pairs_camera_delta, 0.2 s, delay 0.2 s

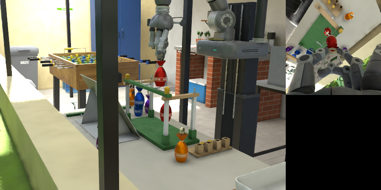R 77 -178 1350, -4 99 16, -33 14 -93, 20, tips 0 -26 176, 30 126 156, 0 18 179, -30 -25 119. Base. Camera 551, 1 -97 -23

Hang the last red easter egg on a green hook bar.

position x=+44 y=+6 z=+75 rotation rx=+0.3 ry=-18.0 rz=-4.3 grip=-15 thumb thumb_x=+0 thumb_y=+11 thumb_z=-3 index index_x=+0 index_y=+2 index_z=-2 middle middle_x=+0 middle_y=-15 middle_z=-6 ring ring_x=+0 ring_y=+0 ring_z=+0 | base forward=+0 left=+0 turn_left=+0.0
